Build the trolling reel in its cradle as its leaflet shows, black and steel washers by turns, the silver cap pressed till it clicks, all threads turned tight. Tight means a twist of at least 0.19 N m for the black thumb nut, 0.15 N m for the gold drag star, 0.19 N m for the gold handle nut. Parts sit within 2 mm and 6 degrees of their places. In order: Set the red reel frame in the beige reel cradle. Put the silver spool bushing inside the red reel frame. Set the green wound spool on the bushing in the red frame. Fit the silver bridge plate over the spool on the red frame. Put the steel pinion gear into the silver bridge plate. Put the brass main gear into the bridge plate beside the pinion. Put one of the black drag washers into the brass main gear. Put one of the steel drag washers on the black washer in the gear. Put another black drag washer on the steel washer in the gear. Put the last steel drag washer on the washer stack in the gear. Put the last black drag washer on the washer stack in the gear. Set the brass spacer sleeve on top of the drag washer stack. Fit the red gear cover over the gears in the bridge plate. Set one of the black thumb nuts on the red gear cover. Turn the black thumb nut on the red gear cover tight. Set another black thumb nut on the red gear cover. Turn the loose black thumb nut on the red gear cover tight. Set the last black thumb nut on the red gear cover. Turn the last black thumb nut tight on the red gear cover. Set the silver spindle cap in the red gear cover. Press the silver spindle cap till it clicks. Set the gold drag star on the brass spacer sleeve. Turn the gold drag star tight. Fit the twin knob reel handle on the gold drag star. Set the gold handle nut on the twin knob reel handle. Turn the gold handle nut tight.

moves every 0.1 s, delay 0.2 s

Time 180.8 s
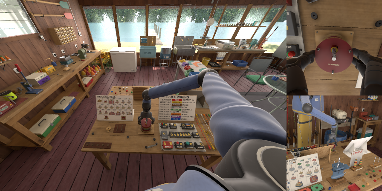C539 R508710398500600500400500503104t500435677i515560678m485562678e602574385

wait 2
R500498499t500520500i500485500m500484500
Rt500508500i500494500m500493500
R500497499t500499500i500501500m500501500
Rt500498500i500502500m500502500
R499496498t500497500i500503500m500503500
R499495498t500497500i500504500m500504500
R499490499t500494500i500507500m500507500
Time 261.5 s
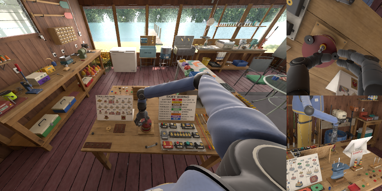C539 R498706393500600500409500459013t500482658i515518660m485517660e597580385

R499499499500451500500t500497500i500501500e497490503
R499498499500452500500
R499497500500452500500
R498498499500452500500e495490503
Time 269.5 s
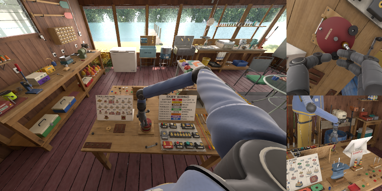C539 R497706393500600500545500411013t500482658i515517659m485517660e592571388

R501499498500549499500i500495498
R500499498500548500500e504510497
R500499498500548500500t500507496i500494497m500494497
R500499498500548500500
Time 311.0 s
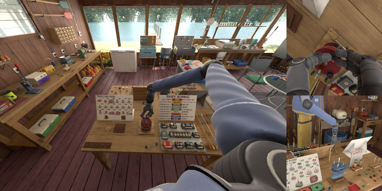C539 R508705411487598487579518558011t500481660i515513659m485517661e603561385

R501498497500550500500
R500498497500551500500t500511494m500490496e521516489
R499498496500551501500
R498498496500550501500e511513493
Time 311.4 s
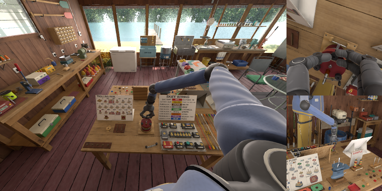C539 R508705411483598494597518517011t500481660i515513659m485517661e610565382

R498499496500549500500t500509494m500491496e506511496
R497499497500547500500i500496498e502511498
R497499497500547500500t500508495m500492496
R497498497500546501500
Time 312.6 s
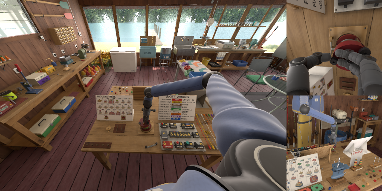C539 R508704411496598517491517402014t500480660i515512658m485520661e609577382

R499499501497455496500t500500499i500504500m500502499
R499498500496453495500e488487507
R498498500496453494500i500501501
R498498500496452493500t500501500m500499500
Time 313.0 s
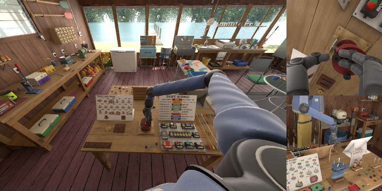C539 R508705411491599510548513413023t500476659i515521659m485523660e610573381

R498499499498452493500m500498499
R498498499499453494500m500498499
R499499499500453496500m500498499e481487508
R499498499500452498500i500499500m500499500
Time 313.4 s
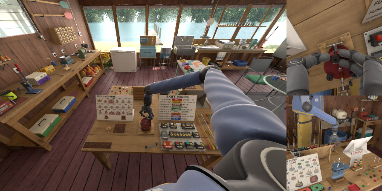C539 R508705411497600501593503464023t500477659i515521660m485524660e602568385

R500498498500452500500t500505500i500495500m500501500
R500498498500453500500
R500499497500465500500t500501500i500495500
R499498498500483500500t500502497i500497498m500495498
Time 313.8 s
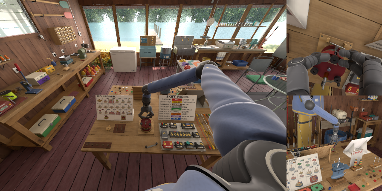C539 R508705411500600500595500532020t500479659i515520660m485522660e597562387

Rt500508494i500494495m500490496
Rt500515491i500490493m500486494
Rt500510494i500494497m500491496
R499498499500501500500t500506498i500499501m500491498
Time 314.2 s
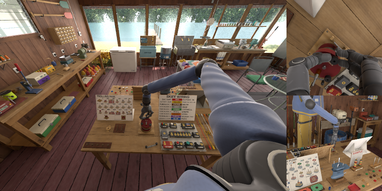C539 R508705410500600500580500560013t500482657i515514658m485521659e596560388

R499498499500517500500m500490497e500503500
R499498499500537500500t500506498i500500502m500489497
R499499499500548500500t500507497m500488496
R500499499500551500500i500498499m500487495
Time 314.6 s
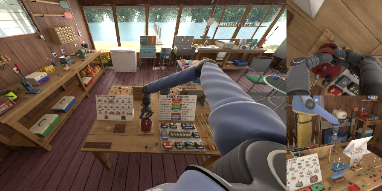C539 R508705410500600500585500553009t500484657i515509656m485522660e595560388

R500499498501552500500e508515496
R499499498501553500500t500506497i500499500m500488496
R498499497500552500500t500504498i500501501m500489496
R498499498500552500500i500502502m500490497e505513497
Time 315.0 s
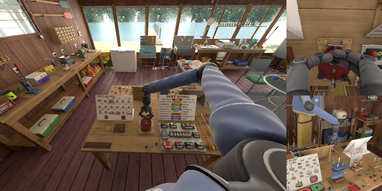C539 R508705411500600500599500484008t500485658i515508656m485522660e598566386

R499500498500552500500t500503499
R499500498501552500500i500502501
R499499498501552500500t500503499m500491496
R499499498500552500500t500503499e503512497
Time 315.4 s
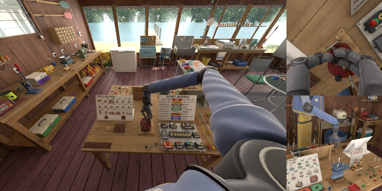C539 R508705411500600500562500421009t500484658i515509658m485522661e601571385

R499499498500552500500
R498498499500552500500t500503499
R498498499500552500500i500501500
R499497499500552500500e503510497
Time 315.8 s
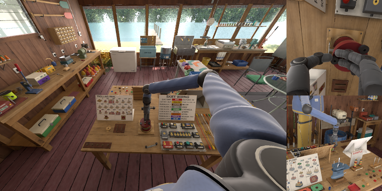C539 R508706411500600500492500400010t500483659i515510658m485522661e603576384

R499497499500552500500
R499497500501552500500
R499497500500551500500e502510497
R499497499500551500500
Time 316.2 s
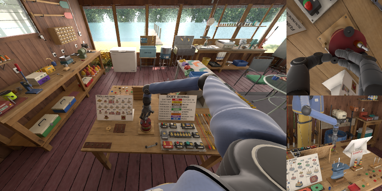C539 R508706411500600500427500432011t500483660i515511658m485521661e604581382

R499497500500550500500
R499497500501550500500m500493497e503508497
R499497500501550500500
R499497499500550500500
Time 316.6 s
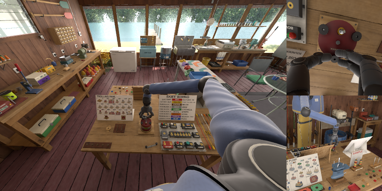C539 R508706410500600500400500498011t500482660i515511658m485520660e606585381

R499498499500550500500t500503498m500497499
R499499500500550500500t500501500m500501500e501509497
R499499500500543500500t500499500i500501500m500502500
R499498499500510500500t500497500i500503500m500504500
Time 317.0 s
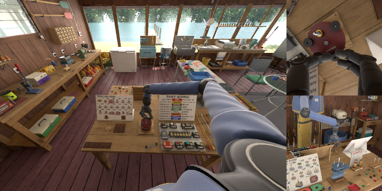C539 R508706410500600500423500564011t500482660i515511658m485520660e606589380

R500498499500474500500t500496500i500505500m500505500
R500498499501454500500t500496500m500503500e499491503
R500499499501450500500t500497500i500505501m500499500
R500498499500450500500t500499499i500505501m500497500
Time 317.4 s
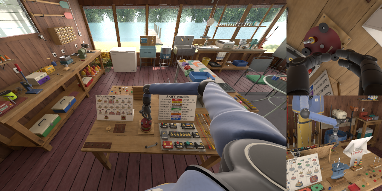C539 R508706410500600500436500577017t500479660i515514658m485523660e606590379

R500498499500451499500i500504501
R500499499500451500500i500503501e498491503
R499499500500451500500
R499498500500451500500
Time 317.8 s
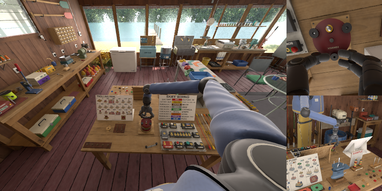C539 R509706411500600500401500515021t500477659i515519659m485522660e606586381

R499498499500450500500e495491504
R499498499500449500500
R499498499500449500500
R499498499501448500500
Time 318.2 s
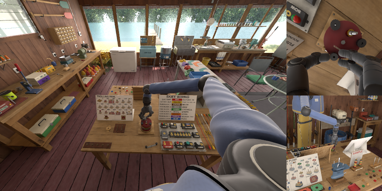C539 R508706411500600500416500446021t500477659i515521660m485521660e605582382

R498498499501448500500e495489504
R499499499500449500500
R498498499500449500500
R499498498500449500500
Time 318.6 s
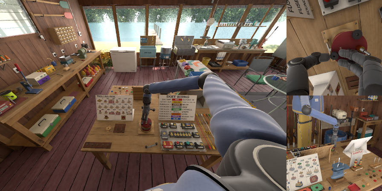C539 R508706411500600500474500403022t500477659i515521660m485521660e603577383

R499498498501449500500e494487504
R499498498501449500500
R499498498500448500500
R499499498500448499500
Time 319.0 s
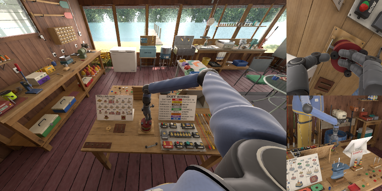C539 R508706411500600500546500411022t500477659i515521660m485521660e601572385

R499499498500449500500
R499498498500449500500e492488504
R500498498500449500500
R499497498501448500500t500506500i500496501m500495500
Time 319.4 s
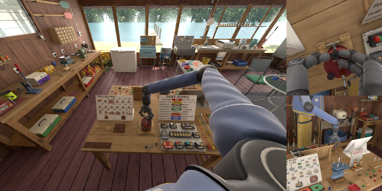C539 R508706411500600500594500467022t500477659i515521660m485521660e599568386

R500498497500449500500
R499498498500455500500i500499500m500495500e493487503
R499499499500473500500t500500498i500498498m500499499
Rt500504496i500493496m500496497
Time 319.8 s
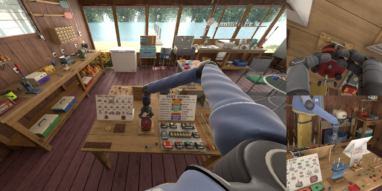C539 R508705410500600500592500539015t500481659i515520661m485518660e597562387

Rt500509493i500489494m500492495
Rt500511493i500487493m500490494
R499498499500507500500
R499498500500525500500t500512494i500486494m500489495
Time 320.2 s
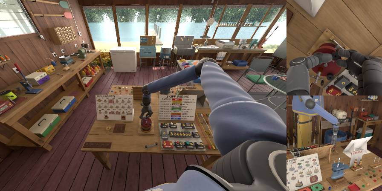C539 R508705410500600500580500560013t500483657i515520660m485517660e595559388

R499498500500543500500
R499498501500551500500t500510495i500487494m500490495
R499499500500552500500
R500499500500552500500t500509495i500489494m500492495e505514497
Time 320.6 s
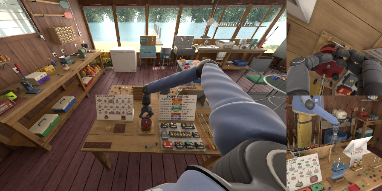C539 R508705411500600500595500532012t500483657i515520661m485516660e597562387

R500499500500552500500
R500499499500552500500t500508496i500490495m500493496
R500499499500552500500t500507496e504513497
R500499499500552500500
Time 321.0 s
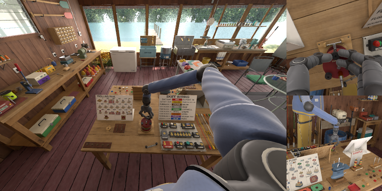C539 R508705411500600500591500459012t500483658i515519661m485516660e599568386

R500499498500551500500m500494496
R500499498500551500500i500491495
R500499498500551500500e503512497
R500499498500552500500
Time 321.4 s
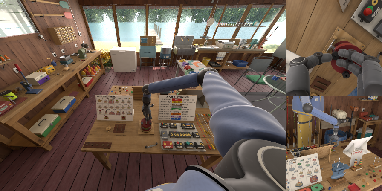C539 R508706411500600500539500408012t500483658i515519661m485516660e602573385

R500499498500552500500
R500499498500551500500
R500499497500551500500e503510497
R500499497500552500500
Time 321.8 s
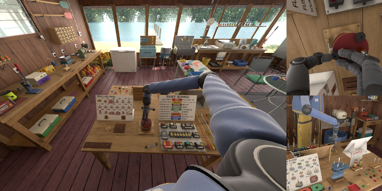C539 R508706411500600500466500406012t500483658i515519661m485516660e604578383

R500499497500552500500
R499499498500551500500
R499499498500551500500t500509496i500490495m500494497e502510497
R499499498500550500500
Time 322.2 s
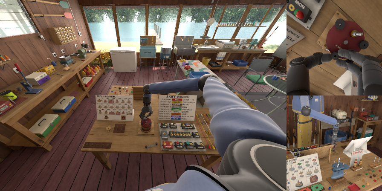C539 R509706411500600500411500454012t500483658i515519661m485516660e605582382

R499499498500550500500
R499499498500549501500e504509496
R498499498500549501500t500507497i500492496m500495498
R499499498500549500500t500503499i500496499m500498499
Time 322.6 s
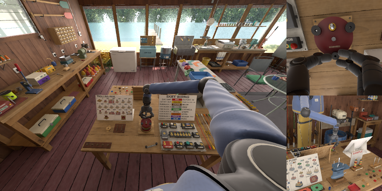C539 R509706411500600500403500525012t500483658i515519661m485516660e606587381

R498499499500549500500t500499500i500501500m500501500
Rt500498500i500502500m500502500
R499499499500490500500t500497500i500504500m500504500e500497501
R499498499500461500500t500497500i500503500
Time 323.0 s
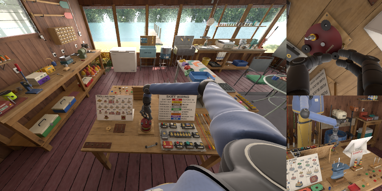C539 R508706411500600500443500582013t500482658i515519661m485515660e606590379

R500498499501451500500
R500498499501451500500i500500499m500502500e498491503
R500498499500451500500i500499499
R500498500500451500500t500499501
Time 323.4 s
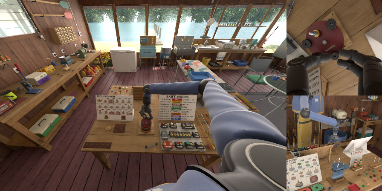C539 R508706411500600500417500556019t500479658i515522661m485519660e607588380

R500499499500451500500
R499498500500451500500e496490504
R499498500500450499500
R499498500501449499500
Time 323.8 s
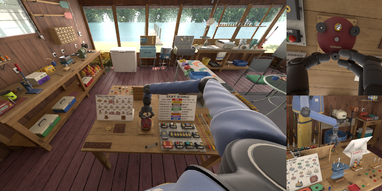C539 R509706411500600500401500489021t500478658i515522660m485520660e606585381

R499498499500449500500
R499499498500449500500e497490503
R499498499500449500500
R498498499500449500500
